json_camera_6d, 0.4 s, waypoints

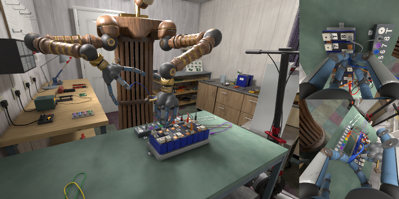R -114 -63 845, 67 61 42, 29 31 -91, 6, tips 0 -13 162, 115 0 177, 0 13 162, -116 0 177. L 85 127 801, -1 95 33, -95 -11 30, 7, tips 0 15 178, 13 -1 180, 1 -12 180, -13 0 179. Base. Camera 529, 1 -94 -33
{"right": {"position": [-0.114, -0.063, 0.845], "rotation": [0.679, -0.733, -0.033, 0.291, 0.309, -0.905], "gripper": 0.006, "thumb": [0.000, -0.013, 0.162], "index": [0.115, 0.000, 0.177], "middle": [0.000, 0.013, 0.162], "ring": [-0.116, 0.000, 0.177]}, "left": {"position": [0.085, 0.127, 0.801], "rotation": [-0.319, 0.306, -0.897, -0.948, -0.113, 0.299], "gripper": 0.007, "thumb": [0.000, 0.015, 0.178], "index": [0.013, -0.001, 0.180], "middle": [0.001, -0.012, 0.180], "ring": [-0.013, 0.000, 0.179]}, "base": [0.000, 0.000, 0.000]}

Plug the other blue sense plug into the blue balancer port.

{"right": {"position": [-0.114, -0.064, 0.845], "rotation": [0.679, -0.733, -0.033, 0.291, 0.309, -0.906], "gripper": 0.000, "thumb": [0.000, -0.005, 0.155], "index": [0.115, 0.000, 0.177], "middle": [0.000, -0.001, 0.151], "ring": [-0.117, 0.000, 0.176]}, "left": {"position": [0.084, 0.143, 0.808], "rotation": [-0.320, 0.306, -0.897, -0.948, -0.112, 0.299], "gripper": 0.000, "thumb": [0.003, -0.005, 0.166], "index": [-0.015, 0.002, 0.161], "middle": [-0.001, 0.013, 0.164], "ring": [0.019, 0.003, 0.156]}, "base": [0.000, 0.000, 0.000]}
